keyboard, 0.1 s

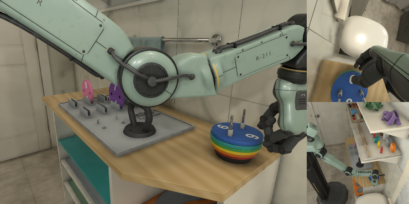R 308 236 509, -20 74 64, 19 67 -72, 29, tips 19 33 149, 31 79 150, 8 84 149, -13 48 79. Base. Camera 345, 0 29 96, 100 -1 0

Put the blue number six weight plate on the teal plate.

> d9 r9 w14 q4 l3 x2 middle 0 -2 0
